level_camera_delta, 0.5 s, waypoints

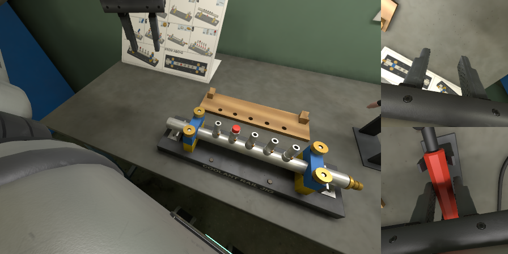R 512 303 238, -1 100 0, 92 1 -38, 26. L -105 168 375, -1 99 10, -100 -1 -3, 41. Base. Head 33 52. Camera 386, 0 79 62, 100 0 0

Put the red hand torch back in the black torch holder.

R499480499500500500534 L499500500500500500500 E500500
